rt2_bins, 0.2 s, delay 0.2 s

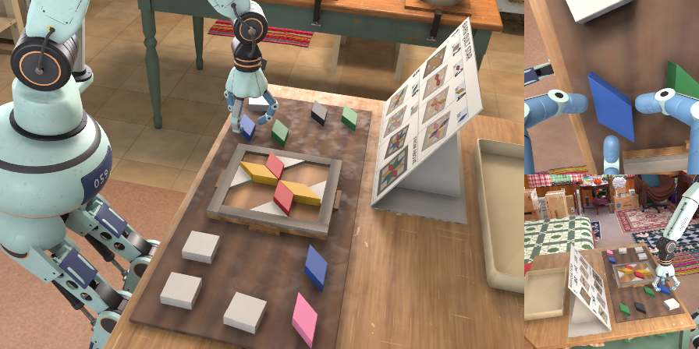R 368 133 30, 0 0 -100, 79 -61 0, 53, tips 0 -35 135, 30 18 135, -30 17 136. Base. Camera 639 -948 750, -16 77 -62, 97 23 4

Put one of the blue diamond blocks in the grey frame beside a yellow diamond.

0 128 128 128 128 128 128 162 128 130 127 126 127 127 130 128 127 128 128 128
